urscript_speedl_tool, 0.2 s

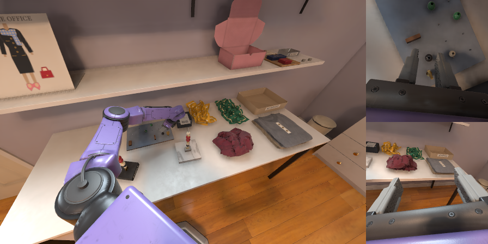R 530 384 -117, 3 12 99, 92 -38 2, 94. L -145 643 584, -55 82 15, 28 0 96, 32. Head 34 45. Camera 1543, 0 71 71, 100 0 0

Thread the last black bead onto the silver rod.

speedl(in_tool([0.000, 0.000, 0.000, 0.00, 0.00, 0.00]), a=5) # right
rq_move(0) # right
speedl(in_tool([-0.047, 0.030, 0.139, 0.08, 0.00, -0.07]), a=5) # left
rq_move(169) # left
set_head([0.00, 0.00])
